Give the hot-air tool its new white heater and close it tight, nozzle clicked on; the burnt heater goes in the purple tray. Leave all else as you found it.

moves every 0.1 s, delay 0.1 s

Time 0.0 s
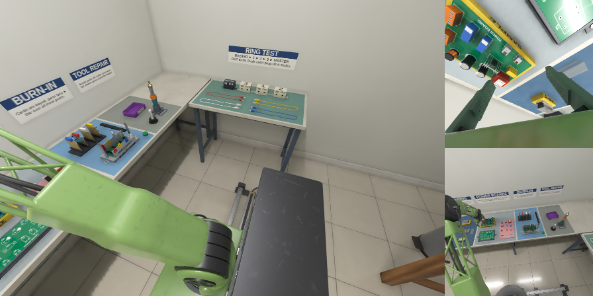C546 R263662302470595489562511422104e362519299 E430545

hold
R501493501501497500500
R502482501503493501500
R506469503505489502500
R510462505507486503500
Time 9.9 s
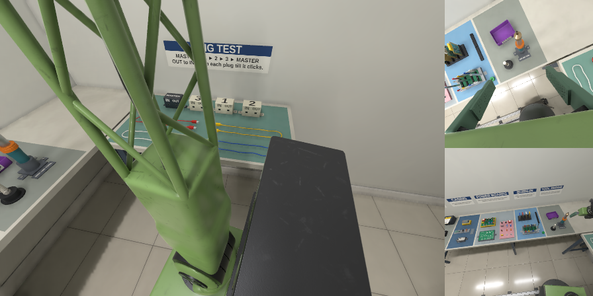C546 R348552340461591515537500593104e476465289 E430545

R500521500e500521500
R500520500e500521500
R501521500e500521500
R500522500e500521500
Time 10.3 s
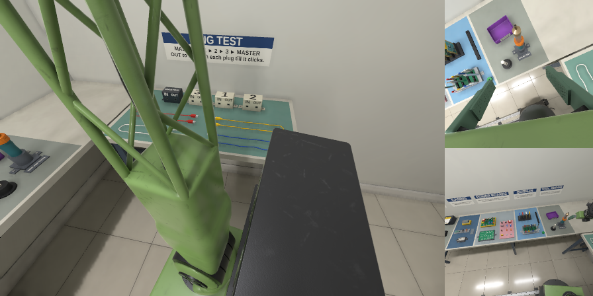C546 R348551340461591515537500593104e476465289 E430545

R500520500e500521500
R500518500e501521500
R500516500e501521499
R500513500e501518499
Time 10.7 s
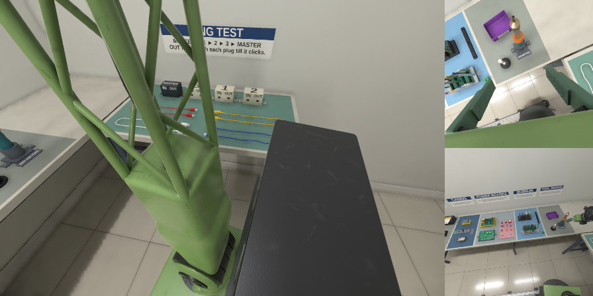C546 R348551340461591515537500593104e477465288 E430545

R500508500e501511500
hold
hold
hold
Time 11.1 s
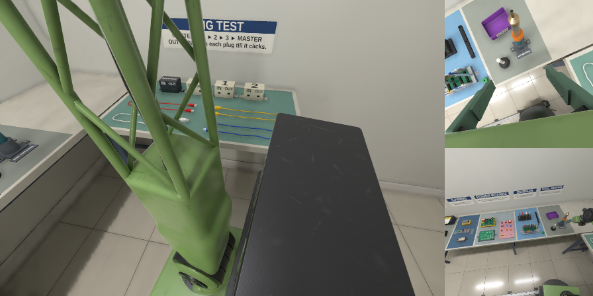C546 R348549340461591515537500593104e477465288 E430545

hold
E502499
E516494
E544483
E579470
